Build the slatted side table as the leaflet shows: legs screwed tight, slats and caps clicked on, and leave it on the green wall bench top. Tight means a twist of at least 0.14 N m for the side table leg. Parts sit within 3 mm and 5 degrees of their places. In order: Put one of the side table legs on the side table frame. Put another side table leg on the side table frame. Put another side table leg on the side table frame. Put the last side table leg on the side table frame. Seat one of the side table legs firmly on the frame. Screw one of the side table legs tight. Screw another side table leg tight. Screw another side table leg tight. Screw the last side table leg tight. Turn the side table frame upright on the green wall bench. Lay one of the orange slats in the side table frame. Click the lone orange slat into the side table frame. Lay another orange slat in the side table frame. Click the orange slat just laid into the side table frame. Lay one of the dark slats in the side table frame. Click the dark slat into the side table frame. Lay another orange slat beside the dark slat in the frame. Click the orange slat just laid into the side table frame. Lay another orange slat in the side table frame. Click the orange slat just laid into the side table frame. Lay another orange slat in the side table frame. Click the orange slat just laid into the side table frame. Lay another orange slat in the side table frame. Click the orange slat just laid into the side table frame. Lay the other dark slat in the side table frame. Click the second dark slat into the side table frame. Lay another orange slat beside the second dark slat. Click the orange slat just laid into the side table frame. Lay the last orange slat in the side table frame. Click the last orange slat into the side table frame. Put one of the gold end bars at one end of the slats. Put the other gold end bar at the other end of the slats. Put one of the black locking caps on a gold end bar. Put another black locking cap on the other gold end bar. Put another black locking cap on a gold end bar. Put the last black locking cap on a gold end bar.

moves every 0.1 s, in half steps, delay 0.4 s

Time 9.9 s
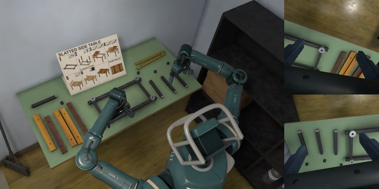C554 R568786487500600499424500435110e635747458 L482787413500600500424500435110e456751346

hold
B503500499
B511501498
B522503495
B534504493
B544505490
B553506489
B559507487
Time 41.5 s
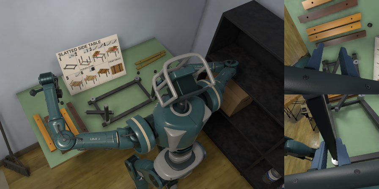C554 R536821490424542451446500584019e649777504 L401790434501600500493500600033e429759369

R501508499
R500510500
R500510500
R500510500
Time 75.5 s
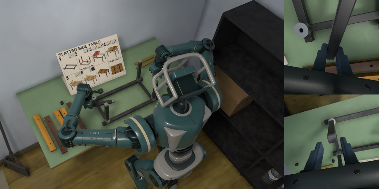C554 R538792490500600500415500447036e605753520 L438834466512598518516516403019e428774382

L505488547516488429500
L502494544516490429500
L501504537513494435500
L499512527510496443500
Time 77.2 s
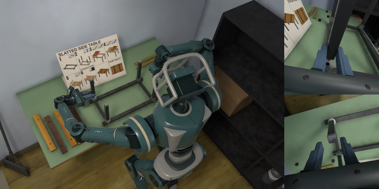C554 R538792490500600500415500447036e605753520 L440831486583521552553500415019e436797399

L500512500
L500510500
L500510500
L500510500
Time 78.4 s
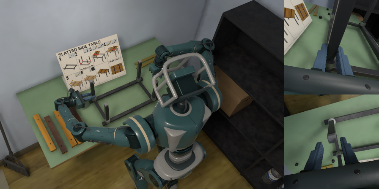C554 R538792490500600500415500447036e605753520 L440835485583521552553501415019e437799401

hold
hold
hold
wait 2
L493498496
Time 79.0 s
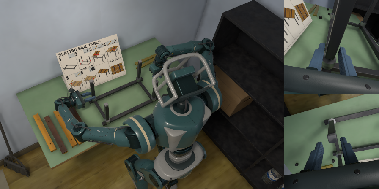C554 R538792490500600500415500447036e605753520 L440835485583521552553501415033e437799401

L477494486
L459488474490498499500
L443478464467492496500
L439462460440484492500
L446442461415474490500
L457430467402464489500
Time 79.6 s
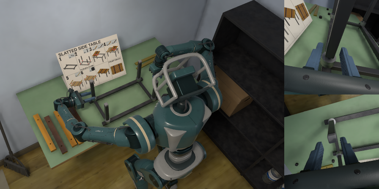C554 R538792490500600500415500447036e605753520 L438834484583521552553501415036e437798401

L466422475397452489500
L477424481401444490500
L486424486405438492500
L490424490408432494500
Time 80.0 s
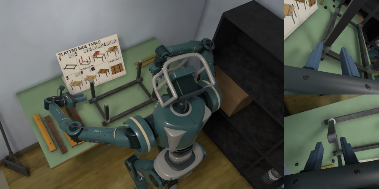C554 R538792490500600500415500447036e605753520 L426827477579537550561467428036e432789395

L499426496415426499500e500422497
L506428500419420503500
L511428505425414505500
L521430515432410510500
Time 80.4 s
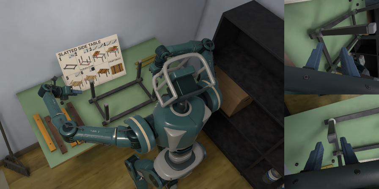C554 R538792490500600500415500447036e605753520 L421811472564564541573431494036e428772388

L533438524439406514500
L547452532445402516500
L557472542451398522500
L562496546458402523500
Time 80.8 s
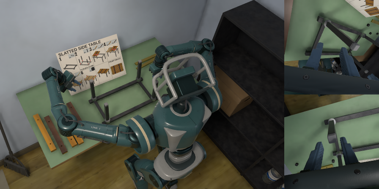C554 R538792490500600500415500447036e605753520 L422795472544585528553450568036e429757389

L554522542469414523500
L539538532479432522500
L520536517489458514500e517488531
L509526506497480506500
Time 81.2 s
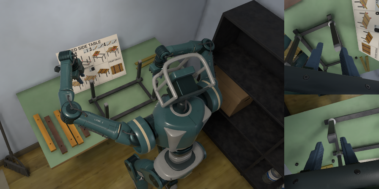C554 R538792490500600500415500447036e605753520 L431785478519597513496488599036e434743399

hold
hold
L499500501500500500500
hold
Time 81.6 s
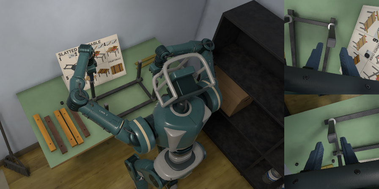C554 R538792490500600500415500447036e605753520 L439791485501600500449500586036e439738410

L500500500
R500506500500500500497 L500506500500500500497
R499524501 L501522501
R499540501500502500500 L501540501499502499500
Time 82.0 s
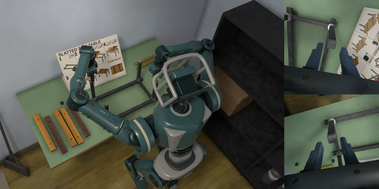C554 R538792490500600500415500447036e605753520 L439792485500600501447500585036e439738410

R499550501 L501552501
R499548499 L500550500
R500538500 L501536499
R500524500 L500522500
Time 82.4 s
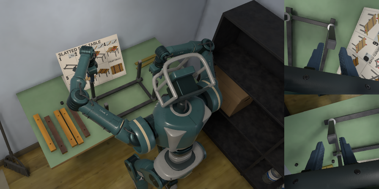C554 R538794490500600500415500447033e605754520 L439794485500600501447499585033e439739410

R500510500 L500510500
L500504500
hold
hold
